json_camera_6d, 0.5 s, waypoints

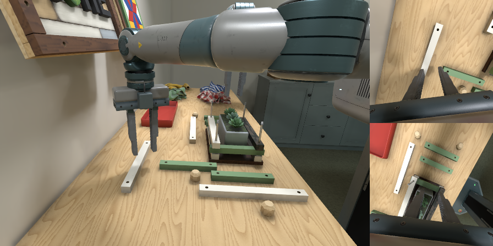R 180 -113 774, -3 93 36, 98 -5 21, 40. L -109 67 560, -2 93 36, 91 -14 40, 40. Base. Camera 1127, 3 -94 -35
{"right": {"position": [0.180, -0.113, 0.774], "rotation": [-0.210, -0.356, 0.911, 0.977, -0.045, 0.208], "gripper": 0.040}, "left": {"position": [-0.109, 0.067, 0.560], "rotation": [-0.425, -0.332, 0.842, 0.905, -0.136, 0.403], "gripper": 0.040}, "base": [0.000, 0.000, 0.000]}

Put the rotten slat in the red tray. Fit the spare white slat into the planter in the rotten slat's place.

{"right": {"position": [0.223, -0.061, 0.673], "rotation": [0.041, -0.350, 0.936, 0.999, 0.039, -0.029], "gripper": 0.040}, "left": {"position": [-0.131, 0.076, 0.563], "rotation": [0.047, -0.356, 0.933, 0.998, 0.043, -0.034], "gripper": 0.040}, "base": [0.000, 0.000, 0.000]}
